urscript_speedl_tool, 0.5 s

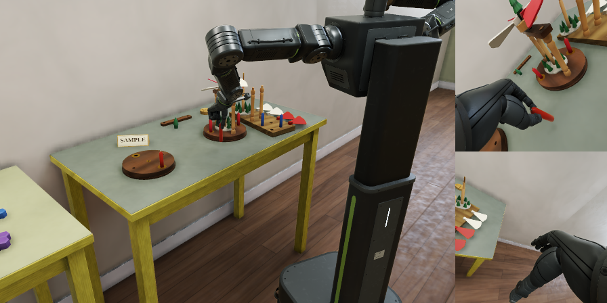R 576 261 1660, 0 100 0, -30 0 96, 81, tips 13 -10 103, 18 89 104, 3 90 105, -11 90 102, -24 88 86. L -31 554 1384, 0 100 0, 55 0 -84, 4, tips 13 -26 105, 13 -49 106, 6 -37 56, -8 -35 50, -18 -34 45. Base. Camera 1521, 0 44 90, 100 0 0

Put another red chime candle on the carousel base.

speedl(in_tool([0.000, 0.000, 0.000, 0.00, 0.00, 0.00]), a=5) # right
rq_move(0) # right
set_thumb([0.000, 0.000, 0.000]) # right
set_index([0.000, 0.000, 0.000]) # right
set_middle([0.000, 0.000, 0.000]) # right
set_ring([0.000, 0.000, 0.000]) # right
set_little([0.000, 0.000, 0.000]) # right
speedl(in_tool([-0.222, -0.082, -0.022, 0.00, 0.00, -0.56]), a=5) # left
rq_move(255) # left
set_thumb([0.000, 0.000, 0.000]) # left
set_index([0.000, 0.000, 0.000]) # left
set_middle([0.000, 0.000, 0.000]) # left
set_ring([0.000, 0.000, 0.000]) # left
set_little([0.000, 0.000, 0.000]) # left
set_base([0.000, 0.000, 0.000])
